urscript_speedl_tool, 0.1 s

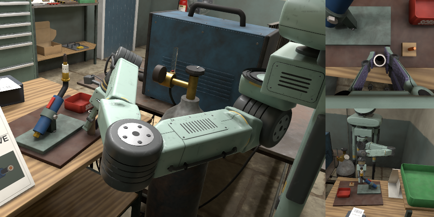R -173 454 807, -41 90 17, 38 0 93, 24. Camera 502, 5 42 91, 99 -12 0

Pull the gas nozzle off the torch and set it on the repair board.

speedl(in_tool([0.001, -0.004, 0.000, 0.00, 0.00, 0.00]), a=5)
rq_move(162)
